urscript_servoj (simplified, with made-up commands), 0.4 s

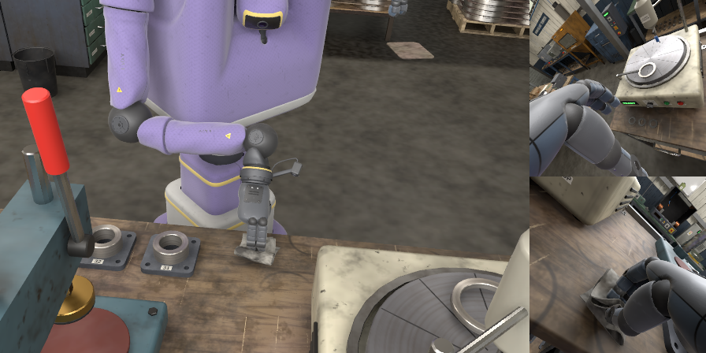R joints 11 15 -32 100 -25 -91 79, 442 -239 17, 8 -7 -99, 66 -74 10, 4, tips 17 32 104, 26 51 106, 7 52 106. L joints 99 -1 -62 85 55 -112 72, 476 -44 477, -1 0 -100, -100 0 1, 83, tips 17 11 104, 26 -92 107, 7 -92 107. Torso joints 452. Camera 1016 -769 718, -60 56 -57, 65 76 6
right: servoj([0.1882, 0.2632, -0.5661, 1.7493, -0.4363, -1.5819, 1.3781])
right: rq_move(242)
right: set_thumb([0.017, 0.032, 0.104])
right: set_index([0.026, 0.051, 0.106])
right: set_middle([0.007, 0.052, 0.106])
left: servoj([1.7348, -0.0138, -1.0813, 1.4912, 0.9648, -1.9547, 1.2502])
left: rq_move(0)
left: set_thumb([0.017, 0.011, 0.104])
left: set_index([0.026, -0.092, 0.107])
left: set_middle([0.007, -0.092, 0.107])
set_torso([0.452])

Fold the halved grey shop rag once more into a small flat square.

right: servoj([0.1913, 0.2647, -0.5587, 1.7410, -0.4216, -1.5801, 1.3712])
right: rq_move(235)
right: set_thumb([0.017, 0.034, 0.103])
right: set_index([0.026, 0.050, 0.105])
